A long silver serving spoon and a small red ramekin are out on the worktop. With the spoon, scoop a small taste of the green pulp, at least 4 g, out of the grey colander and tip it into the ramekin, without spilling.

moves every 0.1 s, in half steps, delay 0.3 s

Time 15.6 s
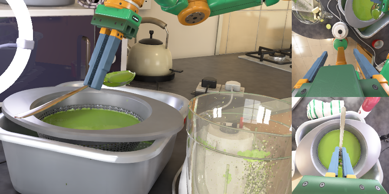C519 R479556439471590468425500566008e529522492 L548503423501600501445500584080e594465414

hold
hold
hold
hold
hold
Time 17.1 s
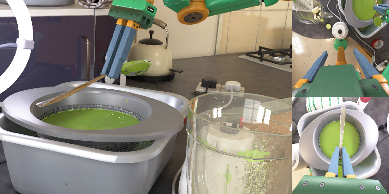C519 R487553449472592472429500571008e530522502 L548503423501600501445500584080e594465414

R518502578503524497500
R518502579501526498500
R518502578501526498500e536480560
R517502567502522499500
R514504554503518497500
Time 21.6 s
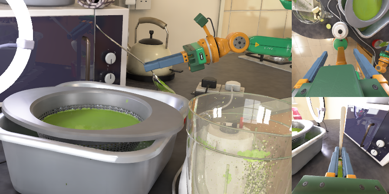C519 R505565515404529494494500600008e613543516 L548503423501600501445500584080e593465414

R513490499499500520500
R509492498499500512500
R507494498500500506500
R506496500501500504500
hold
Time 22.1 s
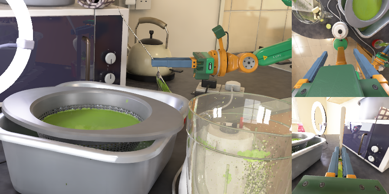C519 R509561516400503495495500600008e615537521 L548503424501600501445500584080e593465414

R504498499499498504500
R506498500499500504500
R506496500499500504500
R507496498501500504500
R507498498501500504500
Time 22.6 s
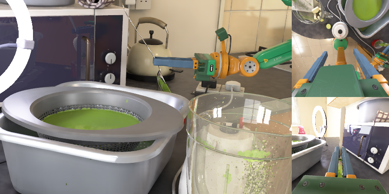C519 R510560516400499495495500600008e615537522 L548503423501600501445500584080e593465414

R504496499499500504500
R504496499499500504500
R506498500501500504500
R504498499501500504500
hold
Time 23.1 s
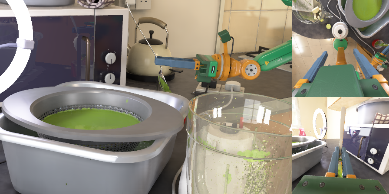C519 R511560516400495494494500600008e614537522 L548503423501600501445500584080e593465414

hold
hold
hold
hold
hold
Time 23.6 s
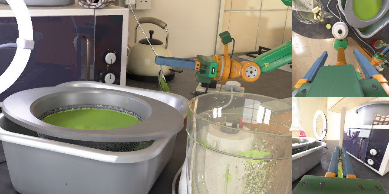C519 R511560516400493494494500600008e614537522 L548503423501600501445500584080e593465414

hold
hold
hold
hold
hold
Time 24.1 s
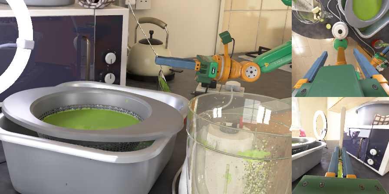C519 R511560516400493494494500600008e614537522 L548503423501600501445500584080e593465414

hold
hold
hold
hold
hold
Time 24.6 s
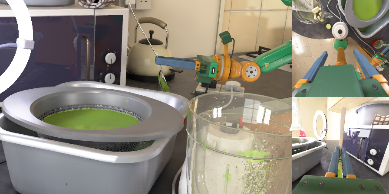C519 R511560516400493494494500600008e614537522 L548503423501600501445500584080e593465414

hold
hold
hold
hold
hold
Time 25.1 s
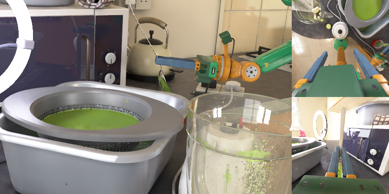C519 R511560516400493494494500600008e614537522 L548503423501600501445500584080e593465414

hold
hold
hold
hold
hold
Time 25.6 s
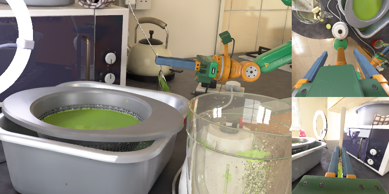C519 R511560516400493494494500600008e614537522 L548503423501600501445500584080e593465414

hold
hold
R498502499500500492500
R494504500500500484500
R488508499502500476500
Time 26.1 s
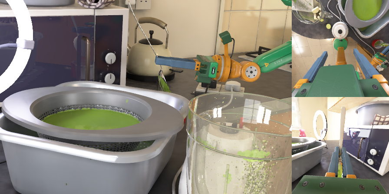C519 R511560516400493494494500600008e614537522 L548503423501600501445500584080e593465414

R486512496502500469500
R485514496501500465500
R485514496503498466500
R487516494503498466500
R488520497502500463500
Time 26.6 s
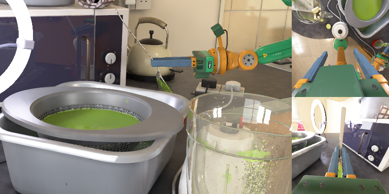C519 R508562516401511495495500600008e616537520 L548503424501600501445500584080e593465414

R490522499502500463500
R490522499502500463500
R492520500504500464500
R494518500504500464500
R498516499501500465500
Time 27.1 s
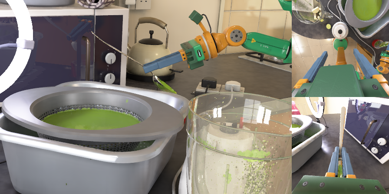C519 R504567515410543494494500600008e608548513 L548503423500600501445500584080e593465414

R502514499501500465500
R506510502504498464500
R507508506503494466500
R507508512504484472500
R509510521503474480500
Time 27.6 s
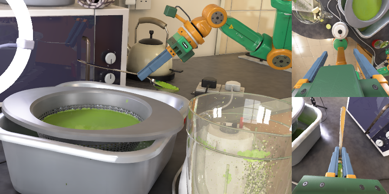C519 R502571515430571496494500600008e590550522 L548503423500600501445500584080e594465414

R509510527503468488500
R509512529504466495500
R509516534503464497500
R510524538503464497500
R509544544502468499500
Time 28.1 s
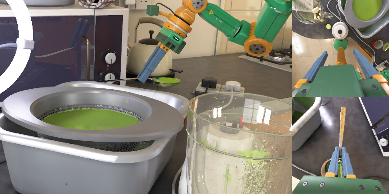C519 R503574520450586488477500597008e580544531 L548503423501600501445500584080e594465414

R508562548502474499500
R507570535502486499500
R506566516
R505550504504500501500
R504532499
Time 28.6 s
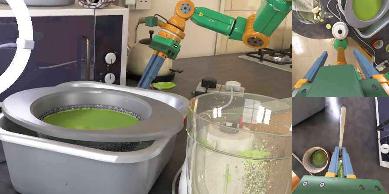C519 R504584530458587473448501585008e579540534 L548503423500600501445499584080e594465414

R505516497
R504504499
hold
hold
hold
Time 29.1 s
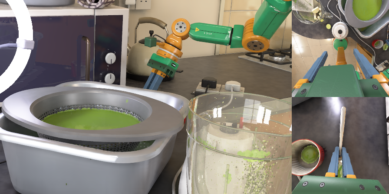C519 R505596533459587474446500584008e579542532 L548503423501600501445500584080e594465414

hold
R502498499
R501498498
hold
hold
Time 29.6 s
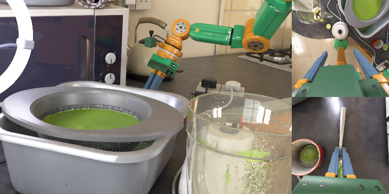C519 R505596533459587474446499584008e579542532 L548503423501600501445500584080e594465414

hold
hold
R504498499500500500516
hold
hold
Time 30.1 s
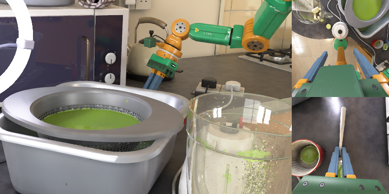C519 R504596533459587474446499584008e578542532 L548503423501600501445500584080e594465414

hold
R502492501
R502476501
R505458497500500500516
R513442489
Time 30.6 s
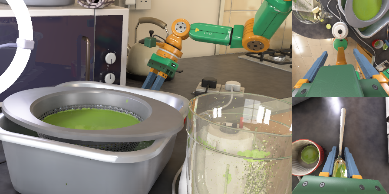C519 R504596533459587474446500584024e578542532 L548503423501600501445500584080e594465414

R522432479
R534432468
R540436459e522498502
R543442458
R538452461
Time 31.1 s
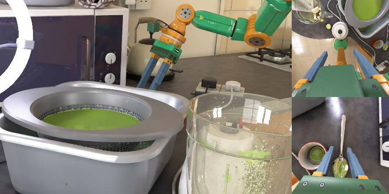C519 R506584531459587474446499584040e581539535 L548503423501600501445500584080e594465414

R529466471
R520478481
hold
hold
hold
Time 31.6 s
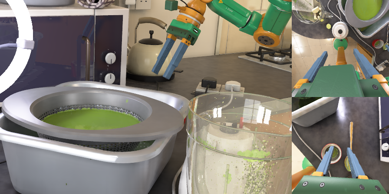C519 R515570522458587475446499584040e587539535 L548503423501600501445500584080e593465414

hold
hold
hold
hold
hold
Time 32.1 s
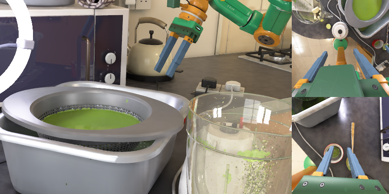C519 R516569520459587474446500584040e588539535 L548503423501600501445500584080e593465414

hold
hold
hold
hold
hold
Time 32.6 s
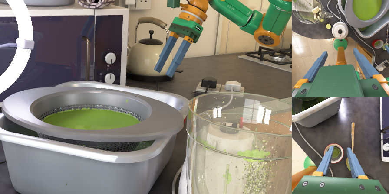C519 R516569520459587474446500584040e588539535 L548503423501600501445500584080e593465414

hold
hold
hold
hold
hold
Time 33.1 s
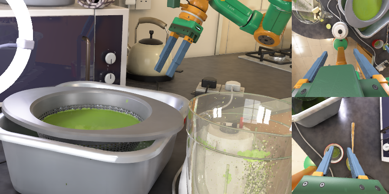C519 R516569520459587474446500584040e588539535 L548503423501600501445500584080e593465414

hold
